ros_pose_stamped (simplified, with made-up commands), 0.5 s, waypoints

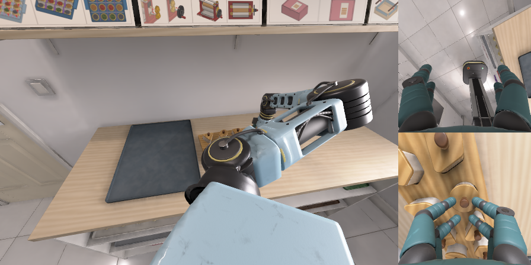R -44 -687 68, 1 0 -100, -24 97 0, 26, tips 19 -22 131, 19 20 131, -19 15 130, -19 -15 130. L 545 189 312, 0 0 -100, 0 -100 0, 112, tips 19 66 131, 19 -66 131, -19 -66 131, -19 66 131. Base. Head -70 42. Camera 80 -81 578, 25 -70 -67, -94 -34 0
right_pose: {position: {x: -0.0440, y: -0.6868, z: 0.0681}, orientation: {x: -0.119, y: 0.993, z: 0.001, w: 0.003}}
right_gripper: {position: 0.0263}
right_thumb: {thumb_x: 0.0187, thumb_y: -0.0223, thumb_z: 0.1311}
right_index: {index_x: 0.0186, index_y: 0.0202, index_z: 0.1309}
right_middle: {middle_x: -0.0186, middle_y: 0.0153, middle_z: 0.1298}
right_ring: {ring_x: -0.0186, ring_y: -0.0152, ring_z: 0.1299}
left_pose: {position: {x: 0.5448, y: 0.1891, z: 0.3119}, orientation: {x: -1.000, y: 0.000, z: 0.001, w: 0.001}}
left_gripper: {position: 0.1117}
left_thumb: {thumb_x: 0.0186, thumb_y: 0.0661, thumb_z: 0.1310}
left_index: {index_x: 0.0186, index_y: -0.0661, index_z: 0.1310}
left_middle: {middle_x: -0.0186, middle_y: -0.0661, middle_z: 0.1310}
left_ring: {ring_x: -0.0186, ring_y: 0.0661, ring_z: 0.1310}
base: {forward: 0.0000, left: 0.0000, turn_left: 0.000}
head: {pan: -1.226, tilt: 0.733}

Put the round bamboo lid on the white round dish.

right_pose: {position: {x: -0.0440, y: -0.6868, z: 0.0981}, orientation: {x: -0.125, y: 0.992, z: 0.000, w: 0.002}}
right_gripper: {position: 0.0293}
right_thumb: {thumb_x: 0.0187, thumb_y: -0.0228, thumb_z: 0.1310}
right_index: {index_x: 0.0186, index_y: 0.0226, index_z: 0.1312}
right_middle: {middle_x: -0.0186, middle_y: 0.0226, middle_z: 0.1312}
right_ring: {ring_x: -0.0186, ring_y: -0.0216, ring_z: 0.1313}
left_pose: {position: {x: 0.5454, y: 0.1901, z: 0.3116}, orientation: {x: -1.000, y: 0.000, z: 0.001, w: 0.000}}
base: {forward: -0.0007, left: 0.0002, turn_left: -0.001}
head: {pan: -1.225, tilt: 0.733}
